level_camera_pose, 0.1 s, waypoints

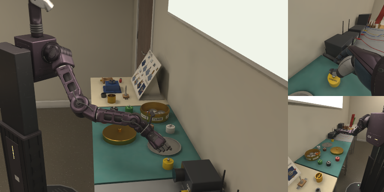R 148 764 1190, 61 73 32, 46 0 -89, 12, tips 13 22 104, 13 56 105, 5 36 62, -8 34 55, -18 33 50. Base. Camera 883, 2 40 92, 100 -5 0
R537691547561573532546500411012t500500500i500500500m500500500r500500500l500500500 B500500500

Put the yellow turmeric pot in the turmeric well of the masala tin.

R535700548569569523532500405011m500500499r500500499l500501499
